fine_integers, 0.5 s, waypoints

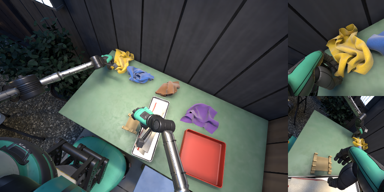R 394 -242 896, -2 0 -100, 34 94 -1, 52, tips 15 13 124, 21 81 125, 4 80 125, -12 81 121, -27 83 109. L 694 147 777, 10 3 -99, -96 -26 -10, 18, tips 15 -28 124, 21 -62 125, 4 -62 125, -12 -61 122, -28 -65 109. Base. Camera 238 -305 1560, 41 15 -90, 45 -89 5
39432,-24159,89565,-5320,-30814,113,5213,1512,1333,12413,2123,8077,12503,399,8014,12507,-1214,8056,12131,-2750,8303,10904,69438,14693,77708,-24233,18598,-930,1850,1542,-2842,12427,2080,-6197,12546,437,-6187,12539,-1249,-6080,12193,-2805,-6487,10949,0,0,0

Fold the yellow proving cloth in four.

39432,-24156,89568,-5321,-30815,114,5234,1545,1258,12456,2063,8117,12526,403,8023,12504,-1210,8063,12127,-2792,8281,10885,69455,14689,77565,-24230,18596,-932,112,1542,-3672,12434,2080,-5138,12560,438,-5214,12549,-1253,-4913,12205,-2745,-5316,10955,12,-13,0
